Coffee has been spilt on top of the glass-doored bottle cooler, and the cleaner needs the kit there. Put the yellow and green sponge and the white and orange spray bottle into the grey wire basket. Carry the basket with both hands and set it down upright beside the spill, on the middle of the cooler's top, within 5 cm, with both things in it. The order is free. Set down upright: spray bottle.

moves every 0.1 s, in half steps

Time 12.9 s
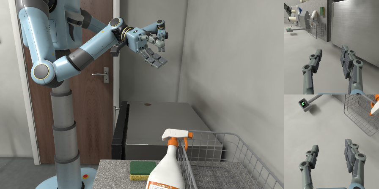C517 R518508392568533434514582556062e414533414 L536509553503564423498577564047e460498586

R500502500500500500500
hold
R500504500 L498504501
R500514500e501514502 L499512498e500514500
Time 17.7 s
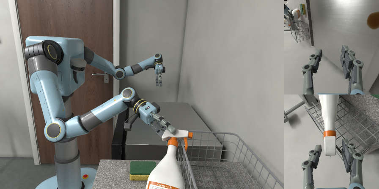C517 R531573382568533434514582556045e422590410 L536570553503564423498577564047e460560587

R499500498500500500460
R498500501500500500467
R500504500
hold
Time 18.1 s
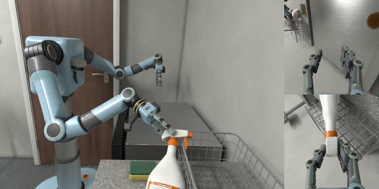C517 R531573382568533434515581556025e422590410 L536570553503564423498577564047e460560587

hold
R500504500
hold
hold
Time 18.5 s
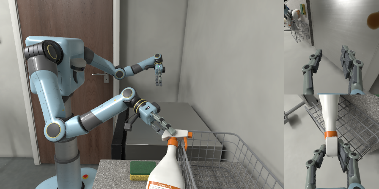C517 R531573382568533434515581556025e422590410 L536570553503564423498577564047e460560587

R501500497
R499496494503500501500
R500490487506500499500
R498482479510500497500
